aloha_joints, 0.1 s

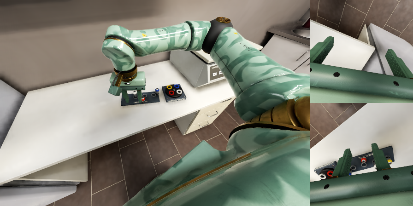R joints 107 36 -90 114 -121 110 -104, 454 -123 931, -1 0 -100, 54 84 0, 43. L joints 8 118 6 118 144 -93 56, 402 404 1004, 0 0 -100, 0 100 0, 110. Torso joints 235. Base. Head -34 52. Camera 174 -42 1261, 51 -34 -79, -56 -83 0
[0.145, 2.066, 0.102, 2.064, 2.505, -1.622, 0.974, 1.00, 1.872, 0.620, -1.579, 1.988, -2.113, 1.927, -1.823, 0.39, 0.235, 0.000, 0.000, 0.000, -0.592, 0.909]

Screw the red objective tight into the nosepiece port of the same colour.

[0.144, 2.066, 0.103, 2.063, 2.505, -1.622, 0.974, 1.00, 1.823, 0.673, -1.610, 1.890, -2.157, 1.881, -1.784, 0.39, 0.235, 0.000, 0.000, 0.000, -0.591, 0.909]
